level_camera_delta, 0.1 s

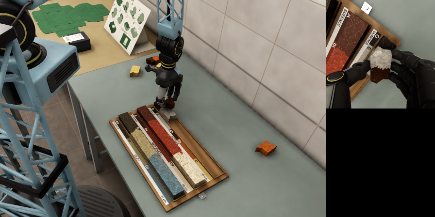R 45 800 910, 0 100 1, 43 0 90, 39, tips 0 -32 175, 30 30 178, 0 30 178, -30 30 178. Base. Camera 889, 3 69 73, 100 -4 0

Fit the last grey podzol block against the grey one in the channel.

R529501446499536500485t500510497i500494498m500494498r500495499 B500500500
